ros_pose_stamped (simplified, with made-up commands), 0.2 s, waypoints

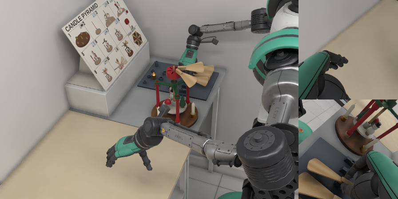R 420 -378 50, 3 1 -100, 4 100 1, 0, tips 15 37 124, 16 57 125, 6 44 69, -10 40 61, -21 39 55. L 406 358 227, -1 0 -100, -100 0 1, 96, tips 15 12 123, 21 -106 124, 4 -106 125, -13 -107 122, -28 -104 102. Base. Camera 45 1028 1075, 31 -72 -62, -93 -35 -6
right_pose: {position: {x: 0.4203, y: -0.3777, z: 0.0495}, orientation: {x: 0.022, y: 1.000, z: 0.006, w: 0.015}}
right_gripper: {position: 0.0000}
right_thumb: {thumb_x: 0.0151, thumb_y: 0.0368, thumb_z: 0.1239}
right_index: {index_x: 0.0160, index_y: 0.0566, index_z: 0.1250}
right_middle: {middle_x: 0.0065, middle_y: 0.0438, middle_z: 0.0687}
right_ring: {ring_x: -0.0096, ring_y: 0.0401, ring_z: 0.0607}
right_little: {little_x: -0.0205, little_y: 0.0392, little_z: 0.0548}
left_pose: {position: {x: 0.4059, y: 0.3584, z: 0.2266}, orientation: {x: 0.707, y: -0.707, z: -0.001, w: 0.004}}
left_gripper: {position: 0.0960}
left_thumb: {thumb_x: 0.0150, thumb_y: 0.0120, thumb_z: 0.1231}
left_index: {index_x: 0.0211, index_y: -0.1056, index_z: 0.1242}
left_middle: {middle_x: 0.0040, middle_y: -0.1062, middle_z: 0.1253}
left_ring: {ring_x: -0.0125, ring_y: -0.1069, ring_z: 0.1215}
left_little: {little_x: -0.0281, little_y: -0.1044, little_z: 0.1022}
base: {forward: 0.0000, left: 0.0000, turn_left: 0.000}

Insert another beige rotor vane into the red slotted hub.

right_pose: {position: {x: 0.4226, y: -0.3555, z: 0.1195}, orientation: {x: 0.083, y: 0.996, z: 0.004, w: 0.016}}
right_gripper: {position: 0.0005}
right_thumb: {thumb_x: 0.0163, thumb_y: 0.0488, thumb_z: 0.1192}
right_index: {index_x: 0.0181, index_y: 0.0442, index_z: 0.1202}
right_middle: {middle_x: 0.0065, middle_y: 0.0439, middle_z: 0.0649}
right_ring: {ring_x: -0.0096, ring_y: 0.0411, ring_z: 0.0569}
right_little: {little_x: -0.0206, little_y: 0.0395, little_z: 0.0522}
left_pose: {position: {x: 0.4060, y: 0.3583, z: 0.2266}, orientation: {x: 0.707, y: -0.707, z: 0.000, w: 0.001}}
base: {forward: 0.0003, left: 0.0000, turn_left: 0.000}
